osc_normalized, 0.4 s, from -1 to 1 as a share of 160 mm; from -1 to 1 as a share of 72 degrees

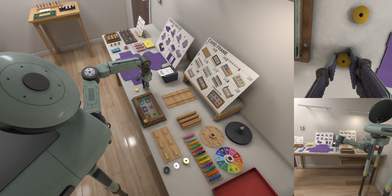R 778 90 21, 0 0 -100, 41 91 0, 23. Base. Camera 92 -416 920, 51 38 -77, 55 -83 -4

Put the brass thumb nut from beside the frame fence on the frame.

[-0.007, -0.012, 0.056, 0.000, 0.000, 0.021, 0.72, 0.000, 0.000, 0.000]
